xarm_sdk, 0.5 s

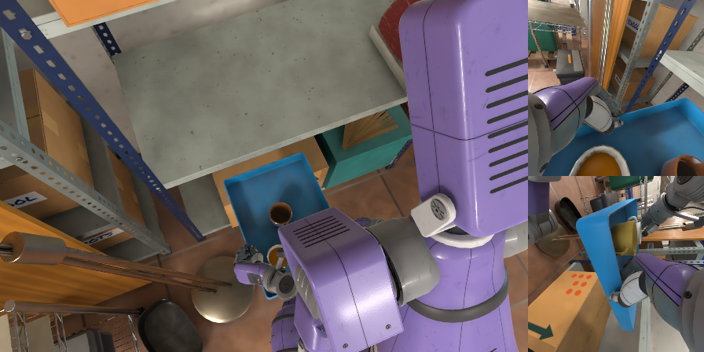R 251 28 669, 71 0 -70, 0 100 -1, 0, tips 15 40 124, 21 52 125, 4 52 125, -12 53 122. L 258 288 677, 66 -17 -73, -12 -98 13, 0, tips 15 -38 123, 22 -50 124, 4 -51 124, -13 -50 121. Camera 69 298 1702, 34 -12 -93, -37 -93 -1
right.set_servo_cartesian([250.6, 27.8, 669.0, -179.6, 45.2, -179.6])
right.set_gripper_position(0)
right.move_thumb(15.5, 40.3, 123.9)
right.move_index(21.0, 52.0, 124.8)
right.move_middle(4.2, 52.3, 125.0)
right.move_ring(-12.5, 52.7, 121.8)
left.set_servo_cartesian([258.4, 288.0, 677.2, 170.2, -42.3, -0.2])
left.set_gripper_position(0)
left.move_thumb(15.3, -37.6, 123.3)
left.move_index(22.0, -49.8, 124.1)
left.move_middle(4.1, -50.5, 124.5)
left.move_ring(-12.9, -49.7, 121.3)

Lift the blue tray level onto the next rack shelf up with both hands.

right.set_servo_cartesian([252.3, 28.0, 725.5, -179.6, 45.7, -179.6])
right.set_gripper_position(1)
right.move_thumb(18.3, 72.2, 107.6)
right.move_index(19.4, 34.0, 115.7)
right.move_middle(4.9, 41.4, 119.0)
right.move_ring(-12.0, 49.3, 120.4)
left.set_servo_cartesian([259.2, 288.2, 733.1, 169.8, -42.4, 0.4])
left.move_thumb(20.4, -68.4, 107.5)
left.move_index(19.2, -34.5, 116.2)
left.move_middle(4.8, -43.5, 120.4)
left.move_ring(-10.5, -40.8, 117.1)
